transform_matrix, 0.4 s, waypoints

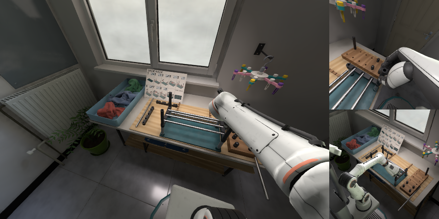R 483 -60 244, 33 2 -94, 14 -99 3, 11, tips 22 50 176, 34 82 178, 9 83 178, -14 61 80, -31 59 72. Base. Camera 19 181 730, 70 21 -68, 29 -96 0
matrix: 0.934 0.137 0.329 0.483 0.138 -0.990 0.020 -0.060 0.329 0.027 -0.944 0.244; gripper: 0.011; thumb: 0.022 0.050 0.176; index: 0.034 0.082 0.178; middle: 0.009 0.083 0.178; ring: -0.014 0.061 0.080; little: -0.031 0.059 0.072
base: 0.000 0.000 0.000

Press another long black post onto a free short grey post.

matrix: 0.936 0.137 0.325 0.483 0.137 -0.990 0.022 -0.060 0.325 0.023 -0.945 0.246; gripper: 0.000; thumb: 0.023 0.064 0.172; index: 0.033 0.075 0.176; middle: 0.009 0.075 0.175; ring: -0.014 0.061 0.079; little: -0.031 0.059 0.073
